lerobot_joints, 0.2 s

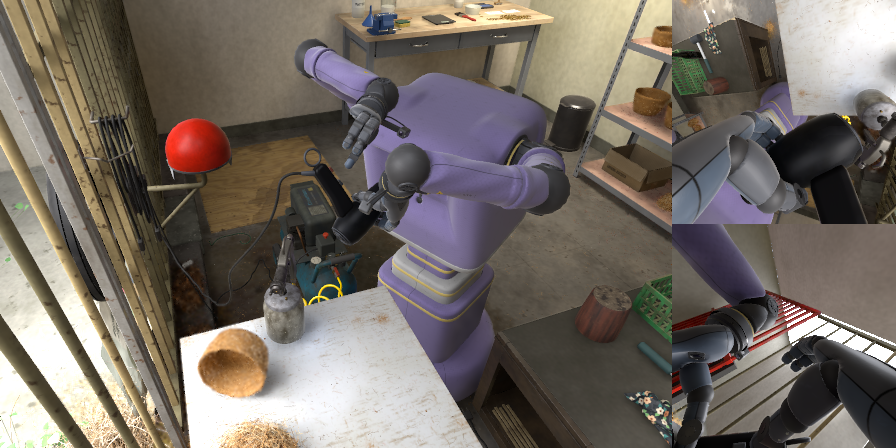R joints 141 9 -98 95 37 -59 74, 595 87 516, 82 11 -57, 46 48 75, 83, tips 17 -11 104, 26 92 107, 7 92 107. L joints 125 25 -92 60 140 -104 151, 567 110 392, -8 -89 -44, 47 -43 77, 49, tips 17 -8 106, 26 -73 107, 7 -73 107. Torso joints 224. Camera 1132 566 923, -56 -54 -62, -70 72 0
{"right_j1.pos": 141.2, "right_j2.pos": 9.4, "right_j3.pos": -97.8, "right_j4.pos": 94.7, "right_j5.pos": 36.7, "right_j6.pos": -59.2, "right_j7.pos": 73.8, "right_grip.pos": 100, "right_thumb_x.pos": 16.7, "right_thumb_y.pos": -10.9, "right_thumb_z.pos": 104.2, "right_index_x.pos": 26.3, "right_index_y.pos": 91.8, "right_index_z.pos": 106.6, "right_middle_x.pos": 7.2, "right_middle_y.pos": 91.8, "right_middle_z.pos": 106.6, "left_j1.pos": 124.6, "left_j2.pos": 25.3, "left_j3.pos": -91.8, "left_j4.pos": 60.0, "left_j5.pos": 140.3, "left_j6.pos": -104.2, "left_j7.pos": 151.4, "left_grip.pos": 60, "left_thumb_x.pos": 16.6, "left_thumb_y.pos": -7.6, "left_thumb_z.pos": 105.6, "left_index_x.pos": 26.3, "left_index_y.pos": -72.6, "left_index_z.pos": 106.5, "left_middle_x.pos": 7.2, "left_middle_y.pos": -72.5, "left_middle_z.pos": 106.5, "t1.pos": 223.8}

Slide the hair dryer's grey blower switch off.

{"right_j1.pos": 139.4, "right_j2.pos": 9.4, "right_j3.pos": -98.8, "right_j4.pos": 92.6, "right_j5.pos": 34.9, "right_j6.pos": -57.0, "right_j7.pos": 73.6, "right_grip.pos": 100, "right_thumb_x.pos": 16.7, "right_thumb_y.pos": -10.8, "right_thumb_z.pos": 104.2, "right_index_x.pos": 26.3, "right_index_y.pos": 91.7, "right_index_z.pos": 106.6, "right_middle_x.pos": 7.2, "right_middle_y.pos": 91.7, "right_middle_z.pos": 106.6, "left_j1.pos": 124.6, "left_j2.pos": 25.5, "left_j3.pos": -91.8, "left_j4.pos": 60.4, "left_j5.pos": 140.2, "left_j6.pos": -103.9, "left_j7.pos": 151.4, "left_grip.pos": 42, "left_thumb_x.pos": 18.2, "left_thumb_y.pos": -36.4, "left_thumb_z.pos": 99.7, "left_index_x.pos": 26.3, "left_index_y.pos": -50.5, "left_index_z.pos": 101.4, "left_middle_x.pos": 7.2, "left_middle_y.pos": -59.6, "left_middle_z.pos": 104.5, "t1.pos": 224.3}
